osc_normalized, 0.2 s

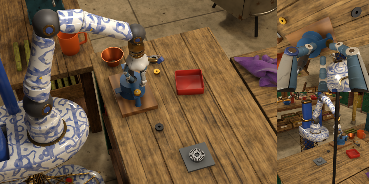R 466 56 963, 1 5 -100, -78 -62 -4, 36, tips 0 -27 147, 23 13 147, -22 13 146. Base. Camera 179 -1192 2295, 15 66 -74, 96 -27 -5

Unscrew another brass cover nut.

[-0.063, -0.080, -0.073, 0.013, 0.020, -0.272, 0.49, 0.000, 0.000, 0.000, 0.000, 0.000, 0.000, 0.000, 0.000, 0.000, 0.000, 0.000, 0.000]
